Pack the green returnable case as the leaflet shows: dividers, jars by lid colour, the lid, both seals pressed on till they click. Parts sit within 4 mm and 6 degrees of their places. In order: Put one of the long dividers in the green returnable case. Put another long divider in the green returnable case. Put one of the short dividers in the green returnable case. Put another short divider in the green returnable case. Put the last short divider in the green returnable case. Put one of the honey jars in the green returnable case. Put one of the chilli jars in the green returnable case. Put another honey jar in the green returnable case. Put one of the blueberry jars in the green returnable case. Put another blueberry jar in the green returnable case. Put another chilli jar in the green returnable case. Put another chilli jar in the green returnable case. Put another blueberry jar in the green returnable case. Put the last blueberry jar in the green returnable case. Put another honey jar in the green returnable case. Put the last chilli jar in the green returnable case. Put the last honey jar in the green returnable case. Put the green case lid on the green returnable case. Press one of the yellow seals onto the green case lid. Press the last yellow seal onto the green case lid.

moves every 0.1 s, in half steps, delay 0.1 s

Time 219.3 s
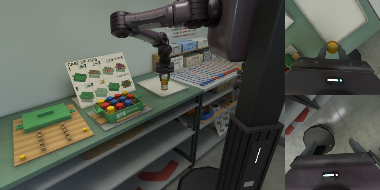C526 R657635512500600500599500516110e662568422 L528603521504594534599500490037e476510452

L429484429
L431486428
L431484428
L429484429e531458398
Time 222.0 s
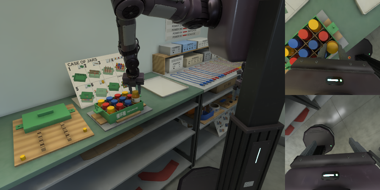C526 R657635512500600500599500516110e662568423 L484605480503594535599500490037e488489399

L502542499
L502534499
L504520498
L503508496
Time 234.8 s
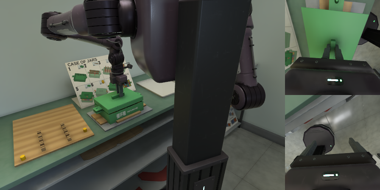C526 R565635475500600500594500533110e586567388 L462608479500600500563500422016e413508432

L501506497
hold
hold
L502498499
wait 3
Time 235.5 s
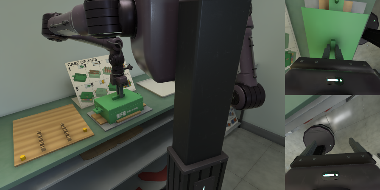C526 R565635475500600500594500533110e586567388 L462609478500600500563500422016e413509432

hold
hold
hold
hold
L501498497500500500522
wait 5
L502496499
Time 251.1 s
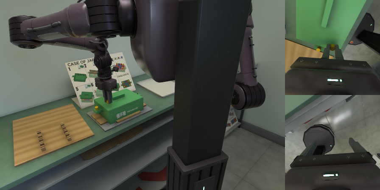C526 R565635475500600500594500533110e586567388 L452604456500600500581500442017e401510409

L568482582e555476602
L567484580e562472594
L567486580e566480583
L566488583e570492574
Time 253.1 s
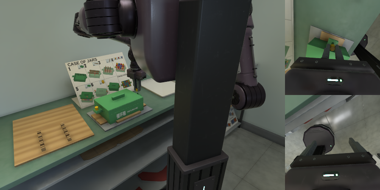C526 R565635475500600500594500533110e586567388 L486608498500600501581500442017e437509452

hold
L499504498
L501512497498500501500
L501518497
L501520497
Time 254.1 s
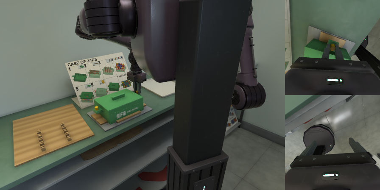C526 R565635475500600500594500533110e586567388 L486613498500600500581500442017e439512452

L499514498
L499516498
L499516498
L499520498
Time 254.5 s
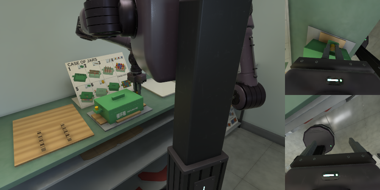C526 R565635475500600500594500533110e586567388 L486614498500600500581500442017e439512452

L499522498
hold
hold
L498508496
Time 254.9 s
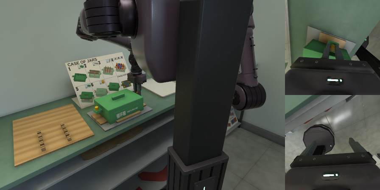C526 R565635475500600500594500533110e586567388 L486615498500600500581500441017e439513452

L498500496
L498496496
L499492498
L499490498
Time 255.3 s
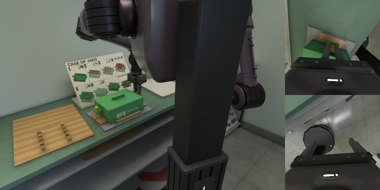C526 R565635475500600500594500533110e586567388 L486615498500600499581500441017e439513452

hold
hold
L500498496
hold
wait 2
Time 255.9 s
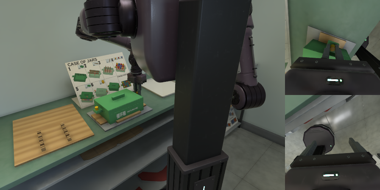C526 R565635475500600500594500533110e586567388 L486615498500600500581500442017e439513452

L499498498
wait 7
L499498498500500500512
hold
hold
hold
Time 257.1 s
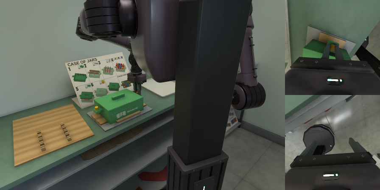C526 R565635475500600500594500533110e586567388 L486615498500600499581500442017e439513452

hold
hold
L501498497
L501482497
L500460496
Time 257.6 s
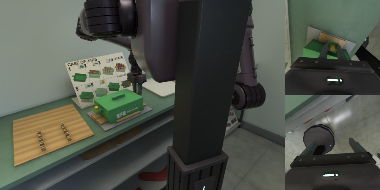C526 R565635475500600500594500533110e586567388 L486614498500600499581500442029e439513452

L502446487
L509440475500500500540
L516436458500500500540e480462492
L522438443500500500540e486438494
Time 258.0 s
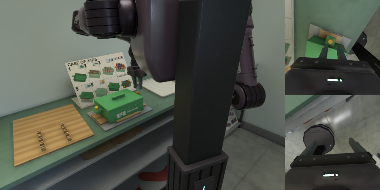C526 R565635475500600500594500533110e586567388 L487602495500600500581500442029e436507451

L525444440500500500540e494428497
L524452442500500500540e500432496
L517466455498500501540e503456496
L511478469498500501540
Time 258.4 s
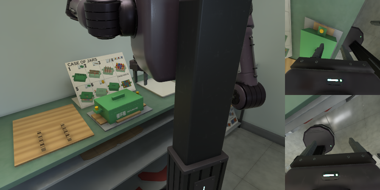C526 R565635475500600500594500533110e586567388 L493591482500600501581501442064e433493450

L506488486499500498538
hold
hold
hold
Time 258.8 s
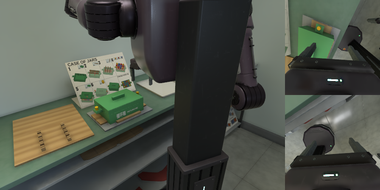C526 R565635475500600500594500533110e586567388 L494589480500600500581500442110e433491449

hold
hold
hold
hold
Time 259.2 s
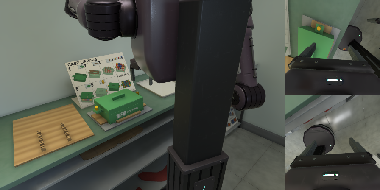C526 R565635475500600500594500533110e586567388 L494589480500600500581500442110e433491449

hold
hold
hold
hold
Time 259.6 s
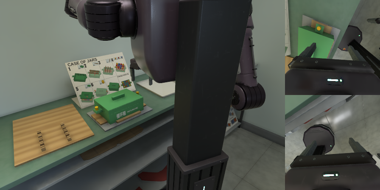C526 R565635475500600500594500533110e586567388 L494589480500600500581500442110e433491449

done
